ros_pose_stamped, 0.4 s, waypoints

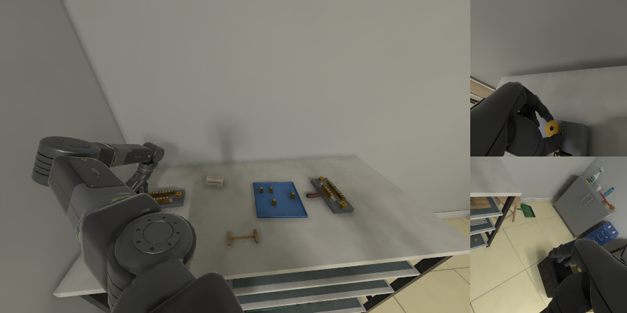R 318 -387 312, 1 0 -100, 100 0 1, 96, tips 15 -12 123, 21 106 124, 4 106 125, -13 107 122, -28 104 102. L -28 730 47, 0 0 -100, 98 18 0, 9, tips 16 -30 124, 15 -64 125, 6 -44 72, -10 -40 65, -21 -40 58. Base. Head 56 32. Camera 52 75 576, 47 70 -54, 82 -57 -2
right_pose: {position: {x: 0.3185, y: -0.3870, z: 0.3120}, orientation: {x: 0.706, y: 0.708, z: 0.001, w: 0.003}}
right_gripper: {position: 0.0960}
right_thumb: {thumb_x: 0.0150, thumb_y: -0.0120, thumb_z: 0.1231}
right_index: {index_x: 0.0211, index_y: 0.1057, index_z: 0.1242}
right_middle: {middle_x: 0.0040, middle_y: 0.1063, middle_z: 0.1253}
right_ring: {ring_x: -0.0125, ring_y: 0.1067, ring_z: 0.1216}
right_little: {little_x: -0.0282, little_y: 0.1044, little_z: 0.1022}
left_pose: {position: {x: -0.0277, y: 0.7303, z: 0.0467}, orientation: {x: -0.640, y: -0.769, z: 0.002, w: 0.000}}
left_gripper: {position: 0.0091}
left_thumb: {thumb_x: 0.0156, thumb_y: -0.0296, thumb_z: 0.1244}
left_index: {index_x: 0.0152, index_y: -0.0636, index_z: 0.1250}
left_middle: {middle_x: 0.0061, middle_y: -0.0438, middle_z: 0.0721}
left_ring: {ring_x: -0.0099, ring_y: -0.0400, ring_z: 0.0645}
left_little: {little_x: -0.0212, little_y: -0.0396, little_z: 0.0581}
base: {forward: 0.0000, left: 0.0000, turn_left: 0.000}
head: {pan: 0.969, tilt: 0.561}

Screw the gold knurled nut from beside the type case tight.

right_pose: {position: {x: 0.3185, y: -0.3870, z: 0.3121}, orientation: {x: 0.706, y: 0.708, z: 0.002, w: 0.003}}
left_pose: {position: {x: -0.0288, y: 0.7301, z: 0.0474}, orientation: {x: -0.903, y: -0.430, z: 0.002, w: 0.001}}
left_gripper: {position: 0.0000}
left_thumb: {thumb_x: 0.0166, thumb_y: -0.0476, thumb_z: 0.1184}
left_index: {index_x: 0.0182, index_y: -0.0487, index_z: 0.1200}
left_middle: {middle_x: 0.0062, middle_y: -0.0439, middle_z: 0.0675}
left_ring: {ring_x: -0.0099, ring_y: -0.0399, ring_z: 0.0606}
left_little: {little_x: -0.0202, little_y: -0.0406, little_z: 0.0543}
